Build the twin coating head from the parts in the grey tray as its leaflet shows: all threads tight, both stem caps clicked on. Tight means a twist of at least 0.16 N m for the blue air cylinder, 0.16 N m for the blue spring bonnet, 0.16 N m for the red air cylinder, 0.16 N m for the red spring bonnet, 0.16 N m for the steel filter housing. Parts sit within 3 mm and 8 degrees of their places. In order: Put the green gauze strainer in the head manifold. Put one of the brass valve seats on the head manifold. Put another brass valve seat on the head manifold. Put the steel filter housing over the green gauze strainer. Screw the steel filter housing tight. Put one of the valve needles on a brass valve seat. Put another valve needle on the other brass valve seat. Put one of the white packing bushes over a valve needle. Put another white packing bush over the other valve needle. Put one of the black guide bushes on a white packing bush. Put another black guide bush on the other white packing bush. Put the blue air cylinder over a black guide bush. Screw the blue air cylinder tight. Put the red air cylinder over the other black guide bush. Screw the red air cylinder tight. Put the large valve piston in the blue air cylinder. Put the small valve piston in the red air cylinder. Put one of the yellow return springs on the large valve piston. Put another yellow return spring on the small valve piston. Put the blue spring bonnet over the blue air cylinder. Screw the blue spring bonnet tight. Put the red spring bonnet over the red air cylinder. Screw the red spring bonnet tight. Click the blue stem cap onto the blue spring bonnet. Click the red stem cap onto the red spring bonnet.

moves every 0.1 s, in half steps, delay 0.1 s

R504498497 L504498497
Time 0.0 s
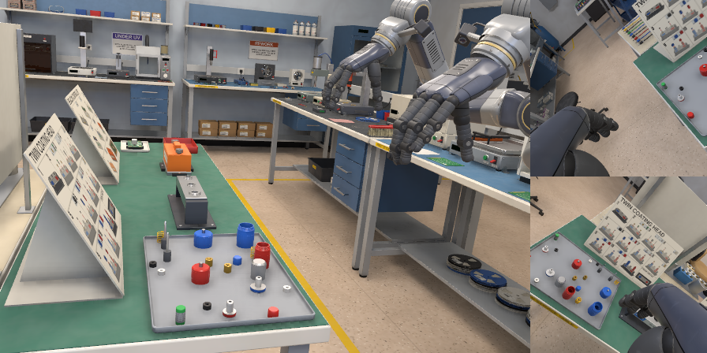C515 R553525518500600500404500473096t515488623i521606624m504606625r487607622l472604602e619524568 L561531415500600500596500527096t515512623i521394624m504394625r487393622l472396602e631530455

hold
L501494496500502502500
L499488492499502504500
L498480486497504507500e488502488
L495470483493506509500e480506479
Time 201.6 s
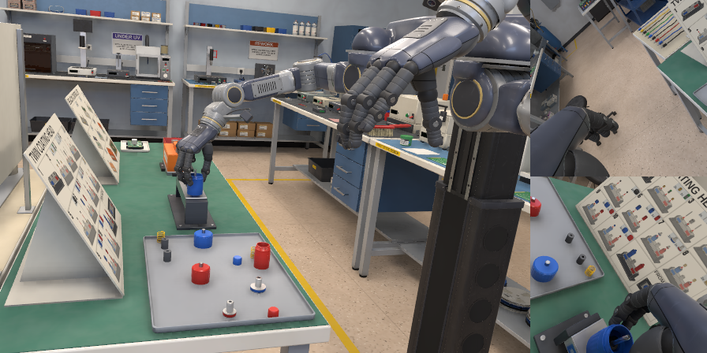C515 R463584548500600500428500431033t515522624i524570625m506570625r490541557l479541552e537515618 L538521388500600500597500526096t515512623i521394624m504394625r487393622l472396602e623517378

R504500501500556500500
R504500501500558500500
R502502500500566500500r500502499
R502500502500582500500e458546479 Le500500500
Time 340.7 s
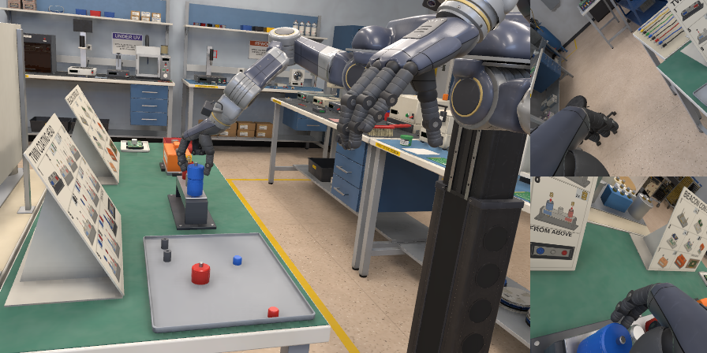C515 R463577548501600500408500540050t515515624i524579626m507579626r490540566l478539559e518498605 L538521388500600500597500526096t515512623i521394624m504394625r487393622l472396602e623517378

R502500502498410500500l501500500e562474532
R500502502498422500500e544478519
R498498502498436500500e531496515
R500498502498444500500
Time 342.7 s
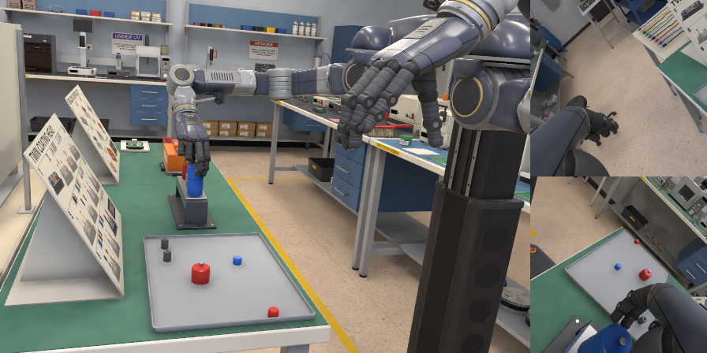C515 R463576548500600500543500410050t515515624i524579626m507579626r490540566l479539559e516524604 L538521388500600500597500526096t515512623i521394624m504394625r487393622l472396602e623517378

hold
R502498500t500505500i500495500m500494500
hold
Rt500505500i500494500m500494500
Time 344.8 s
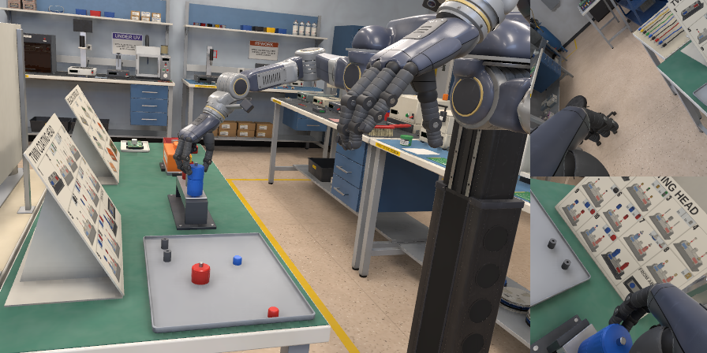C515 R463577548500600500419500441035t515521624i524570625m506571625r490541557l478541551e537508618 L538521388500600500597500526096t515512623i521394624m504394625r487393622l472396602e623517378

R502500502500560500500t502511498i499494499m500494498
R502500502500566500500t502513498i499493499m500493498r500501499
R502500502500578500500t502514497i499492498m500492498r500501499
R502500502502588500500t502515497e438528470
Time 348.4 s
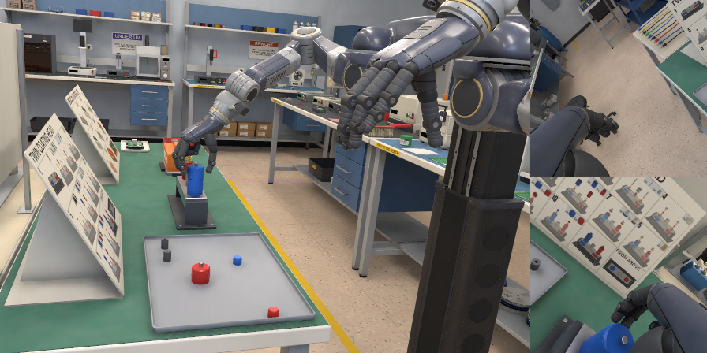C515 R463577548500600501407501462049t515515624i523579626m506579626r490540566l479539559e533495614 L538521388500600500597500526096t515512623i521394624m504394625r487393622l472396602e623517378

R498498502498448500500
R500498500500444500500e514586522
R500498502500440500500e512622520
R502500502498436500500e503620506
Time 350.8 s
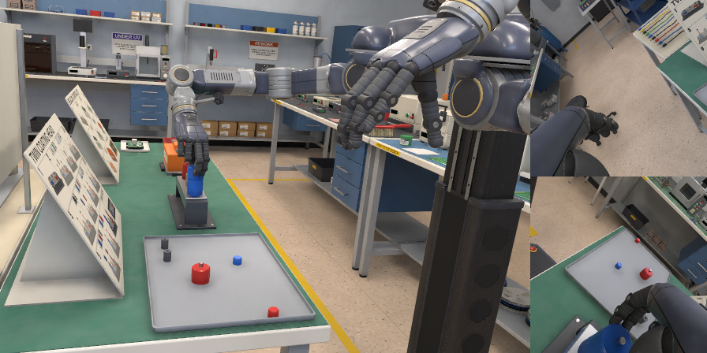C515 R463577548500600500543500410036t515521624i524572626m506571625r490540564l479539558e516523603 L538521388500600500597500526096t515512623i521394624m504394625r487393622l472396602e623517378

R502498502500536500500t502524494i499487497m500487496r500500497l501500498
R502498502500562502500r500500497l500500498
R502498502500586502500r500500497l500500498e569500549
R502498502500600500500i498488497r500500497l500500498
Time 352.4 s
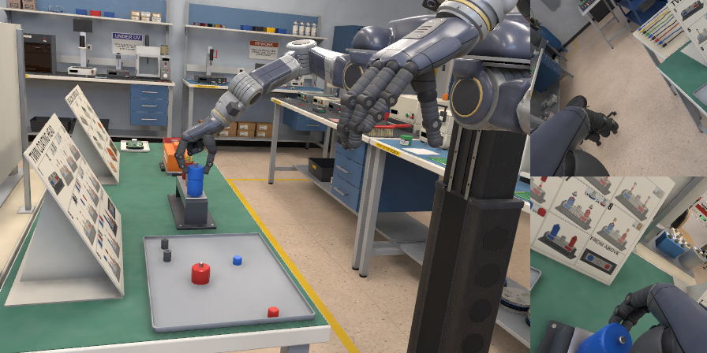C515 R463577548500600499400500505035t515522624i524571625m506571626r490542556l478542551e530504614 L538521388500600500597500526096t515512623i521394624m504394625r487393622l472396602e623517378

R502498500502588500500e421518444
R502498500502568500500
R502498500502562500500
R502498500502568500500e448522448
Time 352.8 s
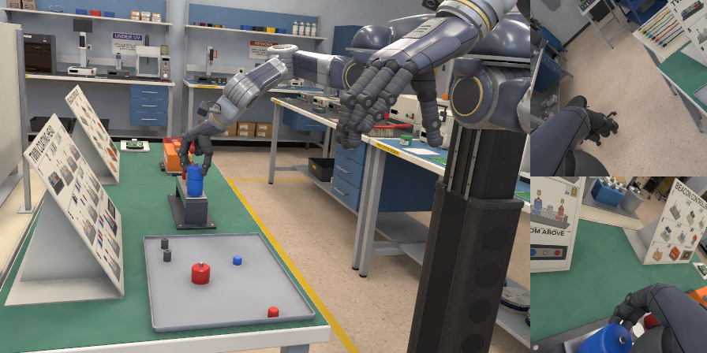C515 R463577548499600500420500559035t515521624i524571625m506570626r490542556l478542551e516508605 L537521388500600500597500526096t515512623i521394624m504394625r487393622l472396602e623517378

R500498500502570498500
R502498500500568498500e457504449
R502500502500566498500e463470450
R504500501502564498500t508524494r500501500e464456445
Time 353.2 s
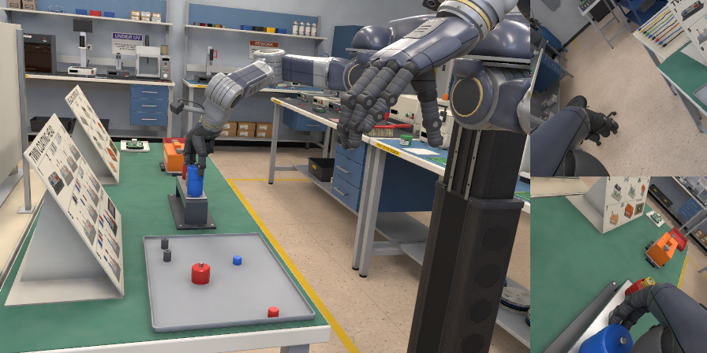C515 R463577548499600499458500591035t511521624i524571625m507571626r490542556l478542551e507512594 L537521388500600500597500526096t515512623i521394624m504394625r487393622l472396602e623517378

R504498501502562500500t510525494e471460448
R504498501500558500500e478466455
R502498502500554500500t513525494m498486495e483470460
R500498502500552500500e485472462
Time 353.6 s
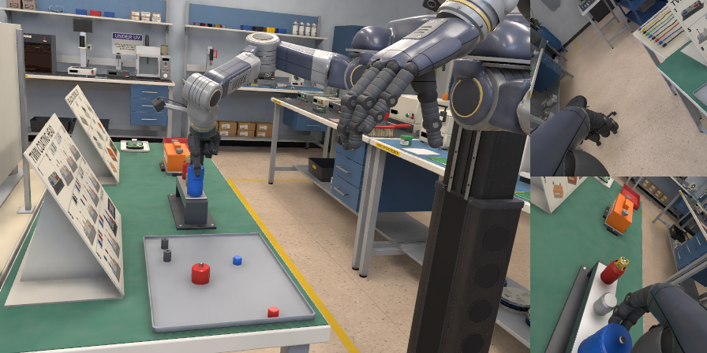C515 R463577548500600500501500600034t508522624i525570625m507570626r490543556l478542551e501503584 L538521388500600500597500526096t515512623i521394624m504394625r487393622l472396602e623517378

R500498500498546500500t517524494i497488497e488478468
R500498500498540498500e491480471
R498498500500526500500
R496498503500512500500t516524493i497487497m500489496
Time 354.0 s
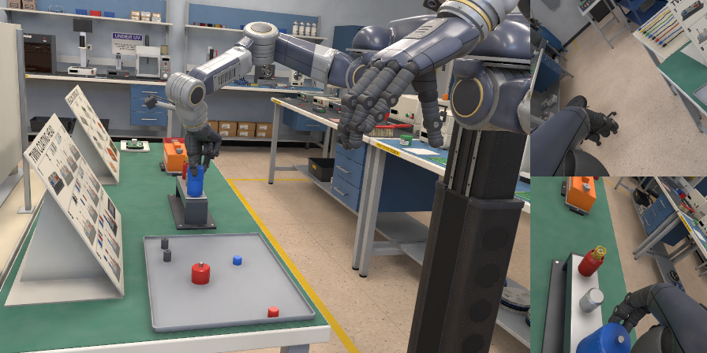C515 R463577548500600500531500595033t510522624i525571625m505569625r490543556l478542551e498497578 L538521388500600500597500526096t515512623i521394624m504394625r487393622l472396602e623517378

hold
hold
R500500502500500500500
hold
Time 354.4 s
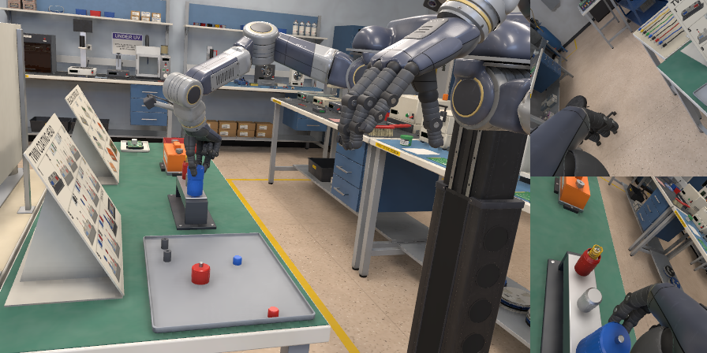C515 R463577548501600500533500594033t510523624i525571625m506569625r490543556l478542551e498497577 L538521388500600500597500526096t515512623i521394624m504394625r487393622l472396602e623517378

Rt517524493i496486496
hold
hold
R500500502500500500500
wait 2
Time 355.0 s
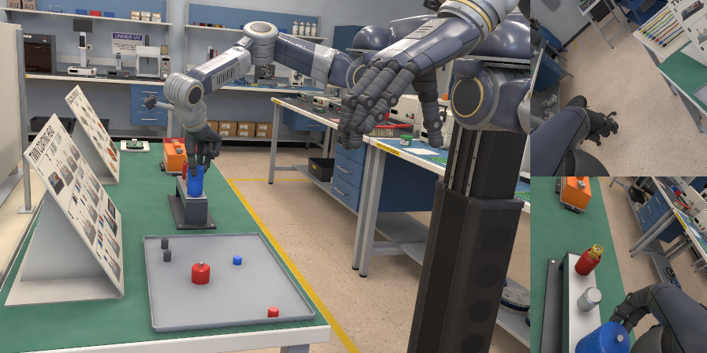C515 R464577548501600501532499595033t512523624i524572625m506569625r490543556l478542551e498497577 L538521388500600500597500526096t515512623i521394624m504394625r487393622l472396602e623517378

hold
Rt510516497i498490498m500494498
Rt502504500i499498500m500498500
Rt500499500i500501500m500501500
Rt501498500i500502500m500502500
R500500502t501497500i500503500m500503500
Rt502495500i500505500m500506500r500500501l500500501
Rt503494500i500506500m500508500r500498503l500498504
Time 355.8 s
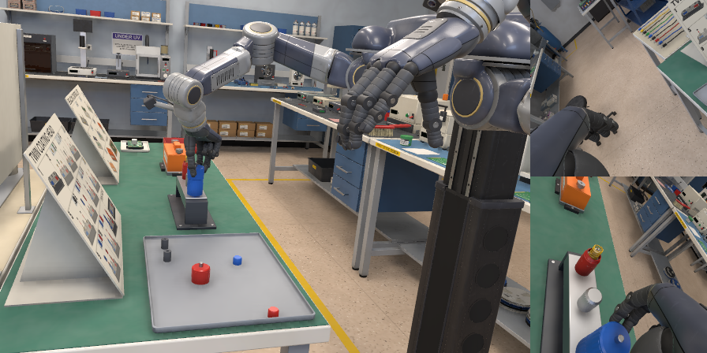C515 R464577548501600501533499594039t511520624i524574626m506571625r490543556l478542551e498497577 L538521388500600500597500526096t515512623i521394624m504394625r487393622l472396602e623517378

Rt503496500i500503500r500499503l500499503
Rm501503500r500498506l500499504
Rt501500500r500499504
Rr500500504l501498504
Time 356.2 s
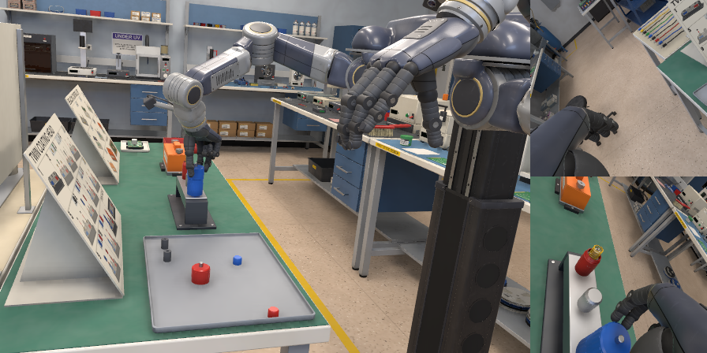C515 R464577548501600501533499594050t514515624i524579626m506579625r490541560l478541554e498497577 L538521388500600500597500526096t515512623i521394624m504394625r487393622l472396602e623517378

Rr500500502
Rr500500502l501499503
Rr500500502
Rr500500502
R502496502
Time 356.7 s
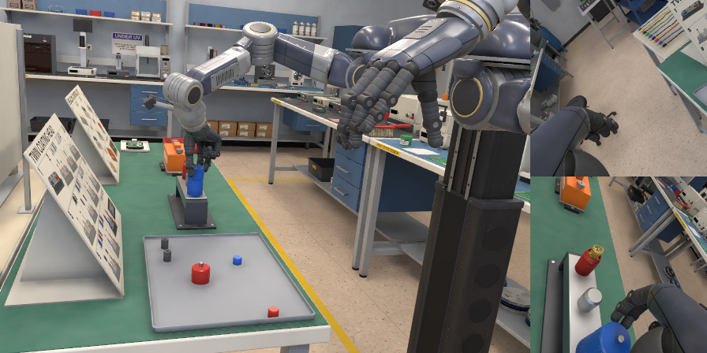C515 R464577548501600501533499594050t515515624i524579626m507579625r490541565l479539559e498497577 L538521388500600500597500526096t515512623i521394624m504394625r487393622l472396602e623517378

R498484502500502502500e501484494
R496470503498502502500t501502500i499499500m500499500e505470495
R498458502498498500500t501508499i499496499m500496499r500500499l500500499
R503454495500492500500t500502500i500499500m500499500r500499500l501500500
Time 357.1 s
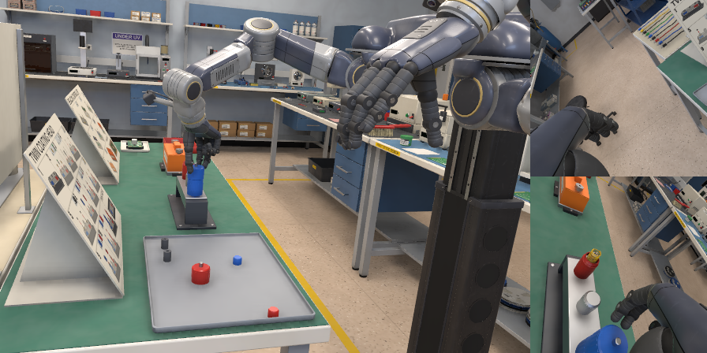C515 R463574548500600500534500594049t515515624i524579626m507579625r490541566l479539559e499493576 L538521388500600500597500526096t515512623i521394624m504394625r487393622l472396602e623517378

R508462474500486500500i500499500m500499500l500500501
R510476454500478500500l500500501
R512490437500472500500
R514502429500468500500e486496454
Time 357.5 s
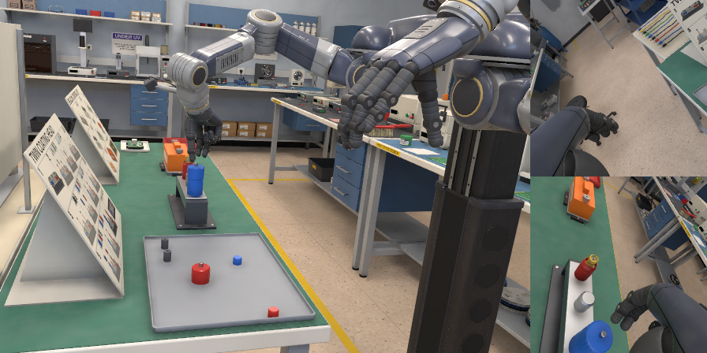C515 R464566543500600500523500597045t515518624i524577625m507577625r490540566l479539560e499489574 L538521388500600500597500526096t515512623i521394624m504394625r487393622l472396602e623517378

R514508429500466500500
R513510433500464500500
R514512437500464500500
R514512439498466500500
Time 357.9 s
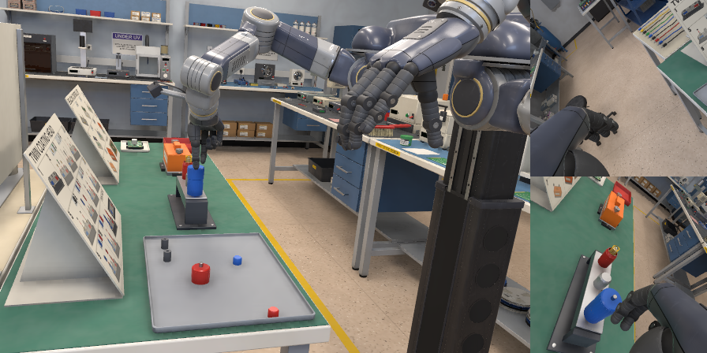C515 R466567527500600501498499600045t515517624i523577625m507577625r490540566l479539560e496489565 L538521388500600500597500526096t515512623i521394624m504394625r487393622l472396602e623517378

R512512439498466500500e493502459
R512514441500466500500
R513516443500466500500
R513516443498466500500
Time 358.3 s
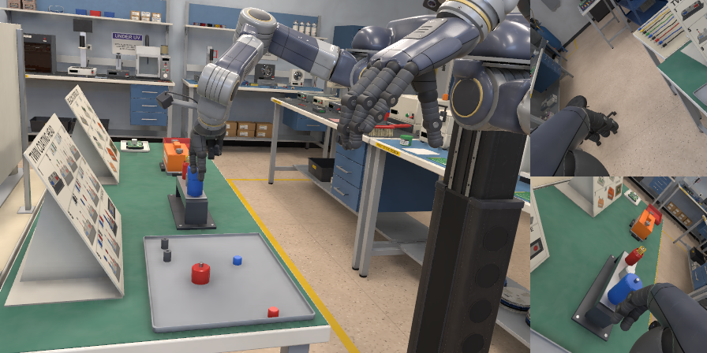C515 R469570513500600500472500596045t515517624i523577625m507577625r490540566l479539560e494491556 L538521388500600500597500526096t515512623i521394624m504394625r487393622l472396602e623517378

R511516443498464500500
R511518445500464500500e497508460
R511520445500466500500e499506460
R511520445498466500500e499510462
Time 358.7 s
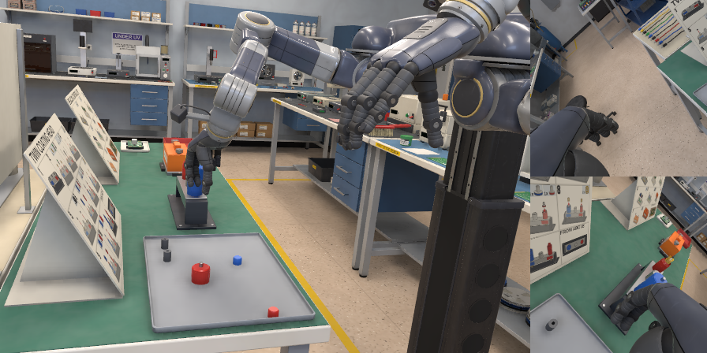C515 R471574500500600500448500585045t515517624i523577625m507577625r490540566l479539560e493493547 L538521388500600500597500526096t515512623i521394624m504394625r487393622l472396602e623517378

R513522443498466500500e500514464
R513522443500466502500e501514459
R511524443500466502500e501516461
R512528441498466500500e502520463
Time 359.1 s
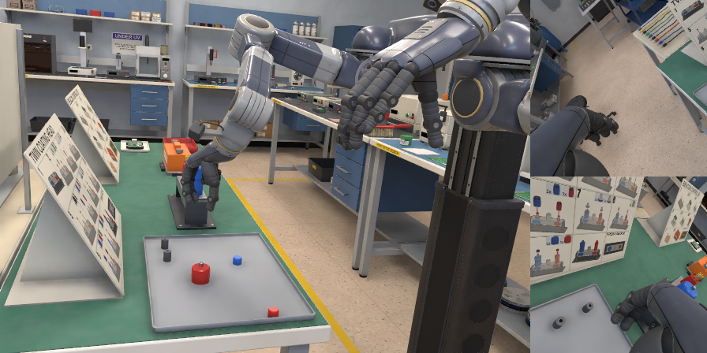C515 R473579487500600501428499569045t515517624i523577625m507577625r490540566l479539560e493496539 L538521388500600500597500526096t515512623i521394624m504394625r487393622l472396602e623517378

R512532439498466500500e504522463
R512536439498466500500e505524461
R512542441500468500500e507528458
R512542449500472500500e508526462
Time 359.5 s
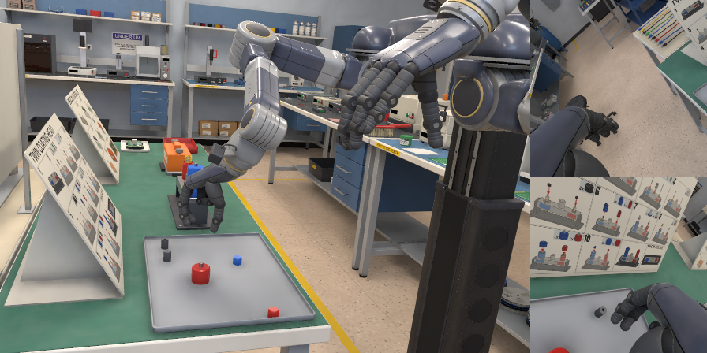C515 R476586474500600500412500548045t515517624i523577625m507577625r490540566l479539560e494500530 L538521388500600500597500526096t515512623i521394624m504394625r487393622l472396602e623517378

R508534466498480500500e505526473
R505520481498488500500
R503508495
R502502502
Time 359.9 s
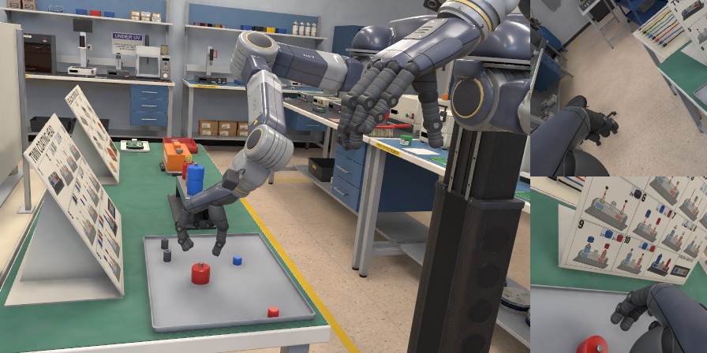C515 R477594465500600501406500533045t515517624i523577625m507577625r490540566l479539560e495505524 L538521387500600500597500526096t515512623i521394624m504394625r487393622l472396602e623517378

hold
hold
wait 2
R500496502
hold
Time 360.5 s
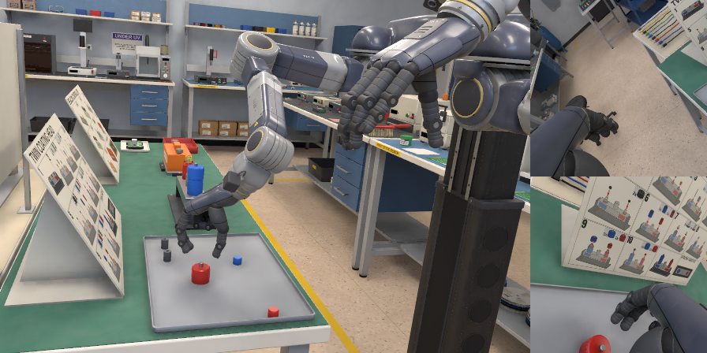C515 R477594465500600500406500533045t515517624i523577625m507577625r490540566l479539560e495506524 L538521388500600500597500526096t515512623i521394624m504394625r487393622l472396602e623517378

hold
hold
R503510504
R503522504
R500536502
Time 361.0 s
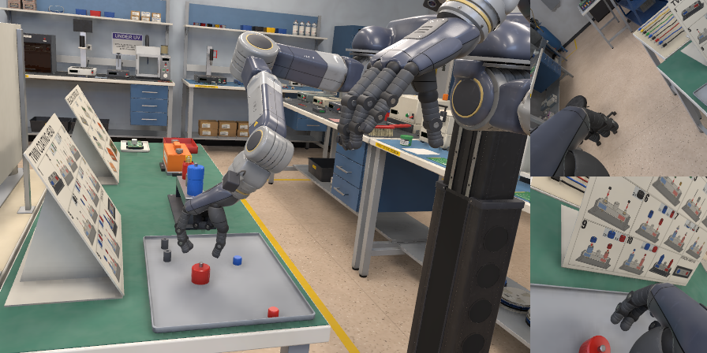C515 R477595465500600500406500533045t515517624i523577625m507577625r490540566l479539560e495506524 L538521388500600500597500526096t515512623i521394624m504394625r487393622l472396602e623517378

R500544502
R503538504e504522487
R503526504
R502514502
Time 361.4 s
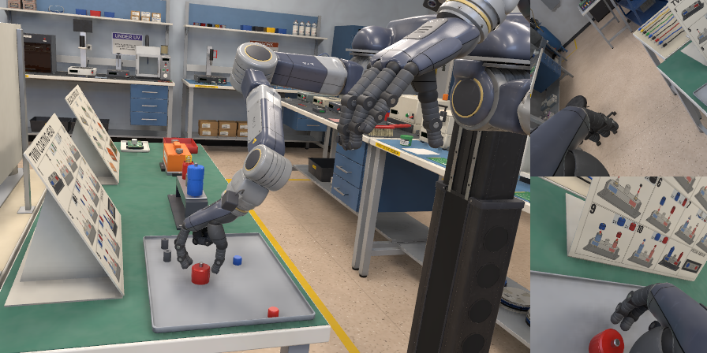C515 R477603465500600501406500533045t515517624i523577625m507577625r490540566l479539560e496511522 L538521388500600500597500526096t515512623i521394624m504394625r487393622l472396602e623517378

R502504502
hold
Rt500504500i500496500m500496500
Rt500505500i500495500m500495500
Ri500495500m500495500
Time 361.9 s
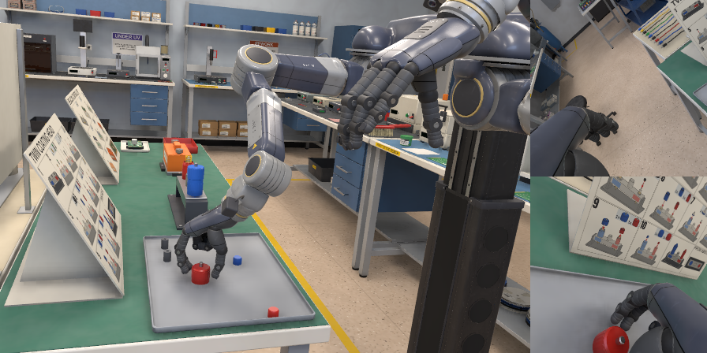C515 R477605465500600500406500533043t515518624i523576625m507576625r490540566l479539560e496512522 L538521388500600500597500526096t515512623i521394624m504394625r487393622l472396602e623517378

Rt500504500i500495500m500495500
Rt500503500i500495500m500495500
Rt500503500i500495500m500495500
Rt500501500i500499500m499500500
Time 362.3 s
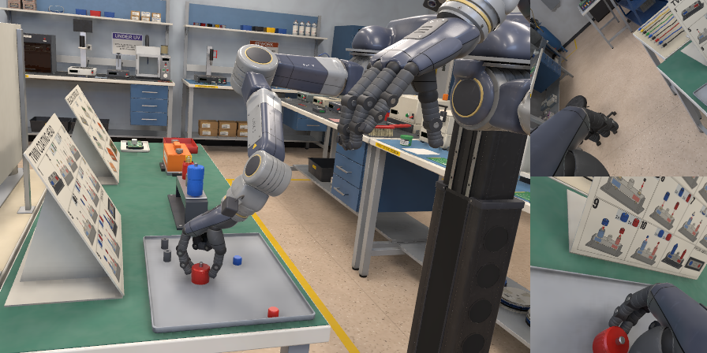C515 R477605465500600500406500533032t515522624i523569625m507569625r490540566l479539560e496512522 L538521388500600500597500526096t515512623i521394624m504394625r487393622l472396602e623517378

Rt501506499i500498499m500498499r500501499l500500499
Rt501512497i499496498m500496498r500500497l501500497
Rt501515497i499494499m500494498
Rt501513497i499494499r500500497l501501497
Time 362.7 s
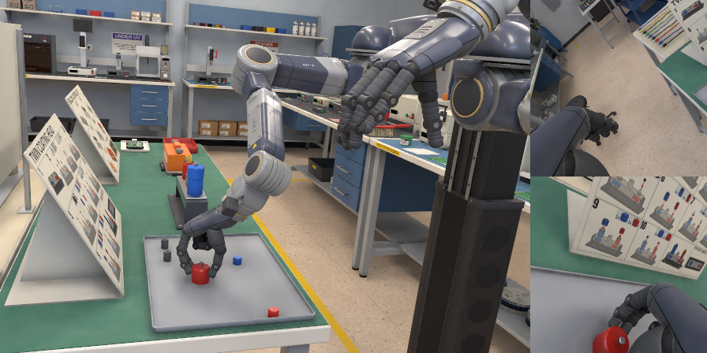C515 R477605465500600500406500533030t515524624i523568625m506568625r490540564l479539558e496512522 L538521388500600500597500526096t515512623i521394624m504394625r487393622l472396602e623517378

Rt501513497i499492498m500493498r500500497l501500497
Rr500500497l500500498
Rr500500497l500500498
hold
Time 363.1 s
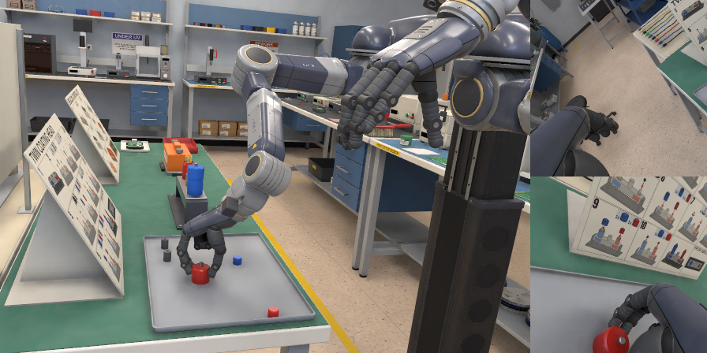C515 R477605465500600500406500533029t515524624i523568625m507568625r490540560l479539555e496512522 L538521388500600500597500526096t515512623i521394624m504394625r487393622l472396602e623517378

Rr500501497l500501498
Re496522513
Re494538523
Ri500494499r499501498l500501498e495542521
Re498546523
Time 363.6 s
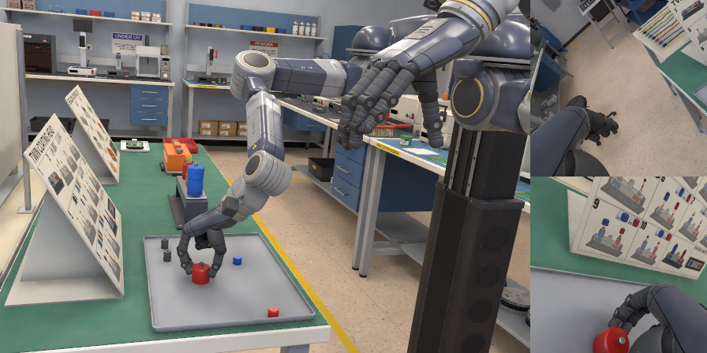C515 R477605465500600500406500533029t515524624i523568625m507568625r491541558l479540553e495516524 L538521388500600500597500526096t515512623i521394624m504394625r487393622l472396602e623517378

R500490502
R500478502498498500500i499493498r500502499l500501500e496504515
R501456508498488500500e490480526
R499434518500476500500e485460543
